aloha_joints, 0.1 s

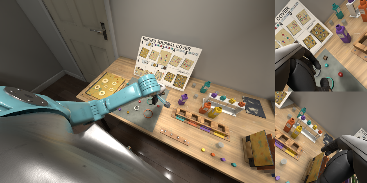R joints 18 53 -3 140 45 -97 39, 400 -304 230, 0 0 -100, 100 0 0, 96, tips 15 -12 123, 21 106 124, 4 106 125. L joints 27 21 -36 123 7 -99 42, 448 135 128, -1 0 -100, -100 -1 1, 14, tips 17 -26 106, 17 -68 108, 6 -43 74. Torso joints 350. Base. Head 34 51. Camera 117 43 598, 52 35 -78, 56 -83 0
[0.472, 0.360, -0.631, 2.140, 0.118, -1.720, 0.733, 0.15, 0.017, -0.026, 0.106, 0.017, -0.068, 0.108, 0.006, -0.043, 0.074, 0.320, 0.927, -0.058, 2.435, 0.791, -1.698, 0.688, 1.00, 0.015, -0.012, 0.123, 0.021, 0.106, 0.124, 0.004, 0.106, 0.125, 0.350, 0.000, 0.000, 0.000, 0.594, 0.889]

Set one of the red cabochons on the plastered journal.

[0.452, 0.340, -0.653, 1.959, 0.077, -1.531, 0.734, 0.15, 0.017, -0.026, 0.106, 0.018, -0.067, 0.108, 0.006, -0.043, 0.074, 0.319, 0.927, -0.057, 2.435, 0.792, -1.698, 0.688, 1.00, 0.015, -0.012, 0.123, 0.021, 0.106, 0.124, 0.004, 0.106, 0.125, 0.350, 0.000, 0.000, 0.000, 0.594, 0.889]
